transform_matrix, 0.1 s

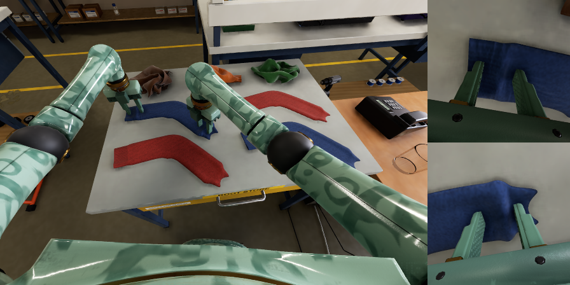R 539 56 814, 0 0 -100, -63 -78 0, 39. L 610 343 814, 1 0 -100, 23 -97 1, 39. Base. Head 3 57. Camera 161 3 1295, 54 3 -84, 5 -100 0
right matrix: 0.778 -0.628 0.002 0.539 -0.628 -0.778 0.002 0.056 0.000 -0.002 -1.000 0.814; gripper: 0.039
left matrix: 0.974 0.228 0.011 0.610 0.228 -0.974 -0.003 0.343 0.010 0.006 -1.000 0.814; gripper: 0.039
base: 0.000 0.000 0.000
head: 0.048 0.999

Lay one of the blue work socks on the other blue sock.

right matrix: 0.778 -0.628 0.000 0.539 -0.628 -0.778 0.001 0.055 0.000 -0.001 -1.000 0.812; gripper: 0.033
left matrix: 0.974 0.228 0.009 0.610 0.228 -0.974 -0.001 0.343 0.009 0.003 -1.000 0.811; gripper: 0.032
